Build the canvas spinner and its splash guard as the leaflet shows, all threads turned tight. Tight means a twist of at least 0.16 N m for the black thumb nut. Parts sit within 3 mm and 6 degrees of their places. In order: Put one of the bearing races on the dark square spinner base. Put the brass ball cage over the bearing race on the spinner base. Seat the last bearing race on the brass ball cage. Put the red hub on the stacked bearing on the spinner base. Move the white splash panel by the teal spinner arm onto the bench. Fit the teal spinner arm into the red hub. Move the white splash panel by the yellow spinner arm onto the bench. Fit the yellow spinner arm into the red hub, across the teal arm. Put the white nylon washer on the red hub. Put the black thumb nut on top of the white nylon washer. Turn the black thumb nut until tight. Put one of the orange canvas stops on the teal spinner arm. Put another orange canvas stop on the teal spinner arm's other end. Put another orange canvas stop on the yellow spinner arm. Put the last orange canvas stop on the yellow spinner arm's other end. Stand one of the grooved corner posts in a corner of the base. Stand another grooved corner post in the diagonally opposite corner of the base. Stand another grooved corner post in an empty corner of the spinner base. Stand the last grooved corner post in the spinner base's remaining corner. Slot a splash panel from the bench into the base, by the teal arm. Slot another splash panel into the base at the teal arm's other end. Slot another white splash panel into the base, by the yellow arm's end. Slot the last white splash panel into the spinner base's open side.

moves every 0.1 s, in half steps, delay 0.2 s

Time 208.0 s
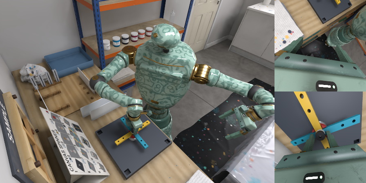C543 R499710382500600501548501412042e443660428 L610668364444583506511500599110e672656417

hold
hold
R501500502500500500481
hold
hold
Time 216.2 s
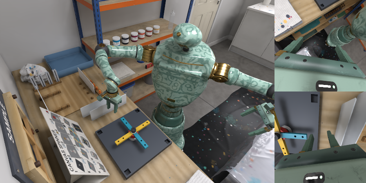C543 R462702415494599492419500558046e442639488 L641668370444583507512500599110e703656422

R438500591498514504500
R444500594498514504500
R450500597498512504500
R454500599498512504500
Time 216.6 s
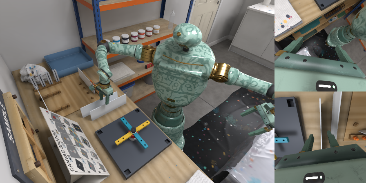C543 R447702434491599490425500567046e442645511 L641668370444583507512500599110e703656422

R456500603498512504500
R461502602497512502500e552538593
R465508597498512504500e554540582
R469520589499510503500
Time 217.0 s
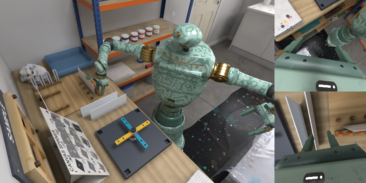C543 R436703458487598488433500574046e452654539 L641668370444583507512500599110e703656422

R478540564501506502500
R488554535500504500500
R494550519e515518511
R496536512501502502500
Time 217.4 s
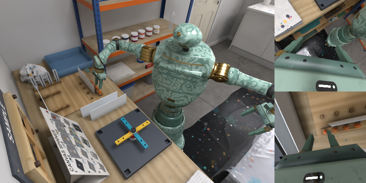C543 R431707473485598487437500578046e460658549 L641668370444583507512500599110e703656422

R499518506
hold
R500500500
hold
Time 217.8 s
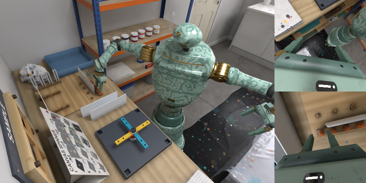C543 R430716476484598488438500579046e462661551 L641668370444583507512500599110e703656422

R500500500498500501488
R501508502
R502518503
R502526506
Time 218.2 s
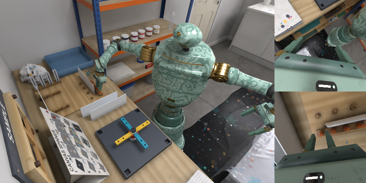C543 R430716476484598488438500579034e462661551 L641668370444583507512500599110e703656422

R502532506e505508504
R502532503e504510502
R501528502e503510501
R500520500e500504500
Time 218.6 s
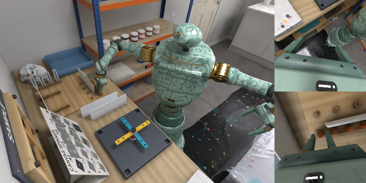C543 R430723477484598488438500578034e463663552 L641668370444583507512500599110e703656422

R498514501e500502500
R500506500e501502502
hold
hold
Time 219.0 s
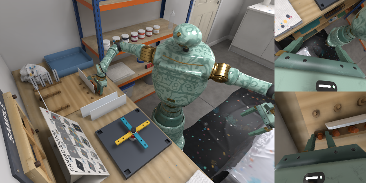C543 R430726477484598488438500579034e463663551 L641668370444583507512500599110e703656422

R500500500
R500500500500500500482
hold
hold
hold
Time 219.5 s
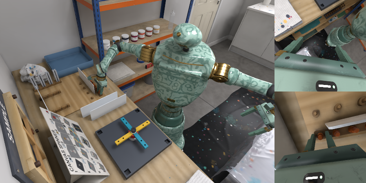C543 R430727477484598487438500579029e463663551 L641668370444583507512500599110e703656422

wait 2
R500490500
R500478500
R502462499
R503450493e495492496
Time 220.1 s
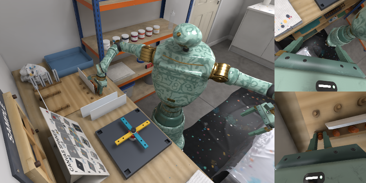C543 R430726477484598487438500579019e463663551 L641668370444583507512500599110e703656422

R505446468e476488475
R508446441
R513448420
R519450412
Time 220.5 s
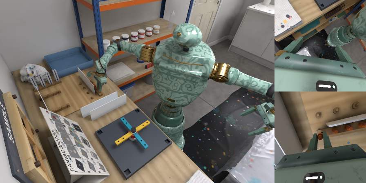C543 R431716474484598487438500579019e461661550 L641668370444583507512500599110e703656422

R522450408
R524452408
R532462408
R540476407
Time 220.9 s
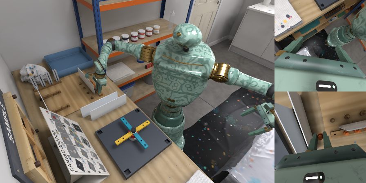C543 R434705456484598488438499579019e450653534 L641668370444583507512500599110e703656422

R549488408
R557496410e481464402
R567500418499500498500e491462402
R574500425
